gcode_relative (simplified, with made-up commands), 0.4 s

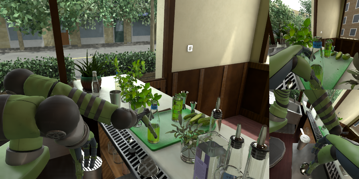R 600 -81 164, 0 -1 -100, -17 98 -1, 53, tips 14 7 146, 23 75 144, 6 75 144. L 701 328 102, 44 47 -76, 38 -87 -32, 98, tips 15 14 144, 23 -99 144, 6 -98 144. Camera 869 -441 548, -30 90 -32, 95 31 -1

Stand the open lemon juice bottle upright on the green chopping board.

T1 G91 G1 X0.0 Y0.0 Z0.0 A0.0 B0.0 C0.0 S53.5
T2 G91 G1 X-8.7 Y-7.8 Z4.4 A0.0 B0.0 C0.0 S98.7
T2 M100 (thumb) 0.1 -0.2 -0.9
T2 M100 (index) -0.5 1.0 -0.4
